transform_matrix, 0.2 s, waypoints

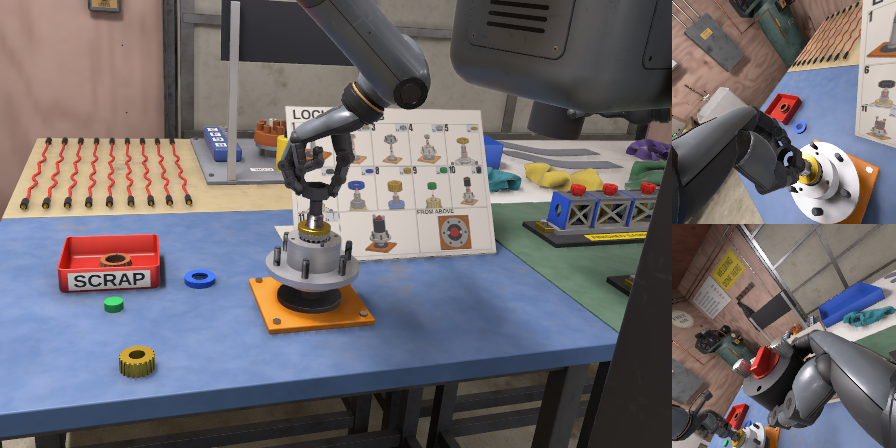R 349 -352 345, 41 88 -26, 91 -42 0, 76, tips 9 1 123, 28 93 125, 6 95 125, -17 96 121. L 480 22 205, 0 0 -100, -72 -70 0, 33, tips 17 -21 123, 26 -71 125, 6 -71 125, -14 -43 56. Base. Camera -294 539 505, 76 -55 -36, -56 -83 8
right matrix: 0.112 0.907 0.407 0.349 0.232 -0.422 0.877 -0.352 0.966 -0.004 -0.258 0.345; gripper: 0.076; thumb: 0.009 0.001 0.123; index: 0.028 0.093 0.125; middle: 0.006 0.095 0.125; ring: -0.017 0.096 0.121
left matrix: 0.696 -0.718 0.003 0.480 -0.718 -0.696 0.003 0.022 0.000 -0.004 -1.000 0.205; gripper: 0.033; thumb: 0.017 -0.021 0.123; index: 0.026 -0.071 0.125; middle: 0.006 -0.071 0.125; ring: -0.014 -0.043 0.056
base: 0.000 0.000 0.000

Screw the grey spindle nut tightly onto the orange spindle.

right matrix: 0.111 0.907 0.407 0.348 0.233 -0.422 0.876 -0.351 0.966 -0.003 -0.258 0.347; gripper: 0.062; thumb: 0.018 0.043 0.119; index: 0.027 0.068 0.124; middle: 0.005 0.082 0.124; ring: -0.016 0.091 0.121
left matrix: 0.696 -0.718 0.005 0.479 -0.718 -0.696 -0.005 0.023 0.007 0.000 -1.000 0.185; gripper: 0.018; thumb: 0.021 -0.053 0.112; index: 0.025 -0.054 0.120; middle: 0.006 -0.055 0.119; ring: -0.013 -0.042 0.056
